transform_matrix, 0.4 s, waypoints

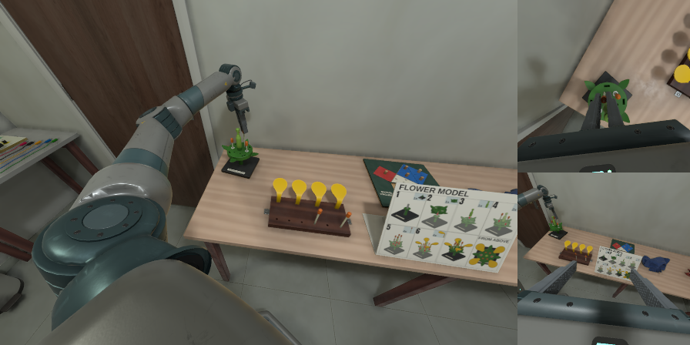R 350 -360 1479, 63 46 -62, 60 -80 2, 128. L 668 598 1066, 16 -6 -99, -34 -94 0, 13. Base. Head 39 44. Camera 115 50 1515, 56 46 -70, 63 -77 0
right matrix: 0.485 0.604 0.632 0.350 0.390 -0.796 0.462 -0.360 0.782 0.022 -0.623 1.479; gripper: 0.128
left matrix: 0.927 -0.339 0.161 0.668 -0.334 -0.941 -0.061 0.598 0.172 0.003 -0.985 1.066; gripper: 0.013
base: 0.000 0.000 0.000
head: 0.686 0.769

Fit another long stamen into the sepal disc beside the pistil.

right matrix: 0.486 0.604 0.632 0.352 0.391 -0.796 0.461 -0.359 0.782 0.023 -0.623 1.479
left matrix: 0.928 -0.340 0.153 0.668 -0.333 -0.940 -0.070 0.598 0.168 0.014 -0.986 1.057; gripper: 0.000
